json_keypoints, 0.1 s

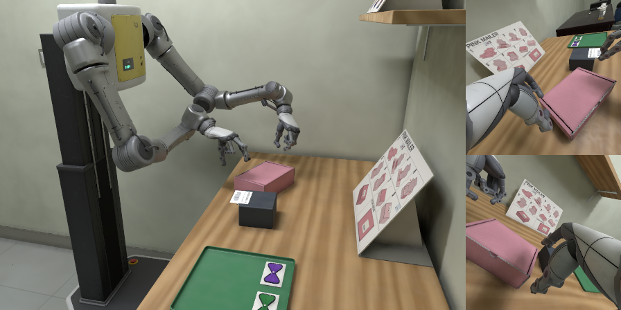R 502 5 936, 35 -13 -93, 85 -36 38, 91, tips 10 -3 134, 25 103 137, 7 105 135, -11 44 71. L 659 167 935, -22 -24 -95, -68 74 -3, 17, tips 16 -27 122, 17 -74 123, 7 -47 79, -11 -43 71. Base. Camera 764 -1250 1430, -20 92 -35, 98 21 -1
{"right": {"points": [459.4, 20.8, 1047.5, 454.4, 24.6, 915.5, 549.0, -15.2, 957.2], "thumb": [9.8, -3.0, 133.8], "index": [24.9, 103.0, 137.5], "middle": [6.5, 105.0, 135.1], "ring": [-10.6, 43.7, 71.4]}, "left": {"points": [685.2, 195.9, 1048.2, 646.6, 180.6, 934.1, 671.6, 153.3, 935.3], "thumb": [15.9, -27.3, 121.8], "index": [17.4, -73.8, 123.2], "middle": [6.9, -47.2, 79.1], "ring": [-10.9, -43.3, 70.9]}, "base": [0.0, 0.0, 0.000]}

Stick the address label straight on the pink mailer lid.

{"right": {"points": [454.2, 0.9, 1043.2, 456.6, 2.1, 912.0, 546.7, -32.2, 956.2], "thumb": [10.3, 1.1, 133.8], "index": [25.9, 105.9, 135.5], "middle": [6.5, 102.0, 135.1], "ring": [-10.6, 43.7, 71.5]}, "left": {"points": [693.9, 179.3, 1045.4, 655.8, 170.7, 930.5, 675.6, 140.2, 931.9], "thumb": [15.8, -28.6, 121.8], "index": [17.5, -73.0, 123.0], "middle": [6.9, -47.5, 80.0]}, "base": [-0.1, 0.1, 0.000]}
